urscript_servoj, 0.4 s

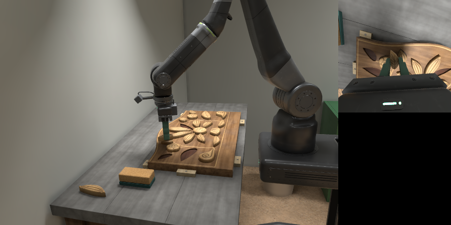R joints -22 35 96 -1 49 2, 499 102 873, 0 -1 -100, 35 -94 1, 22. Torso joints 412. Base. Camera 213 954 1259, 29 -90 -32, -96 -28 -7
servoj([-0.3764, 0.6184, 1.6743, -0.0091, 0.8537, 0.0286])
rq_move(203)
set_torso([0.412])
set_base([0.000, 0.000, 0.0000])

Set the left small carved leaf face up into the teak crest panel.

servoj([-0.5318, 0.6436, 1.6575, -0.0033, 0.8397, -0.2323])
rq_move(224)
set_base([0.000, 0.000, 0.0005])
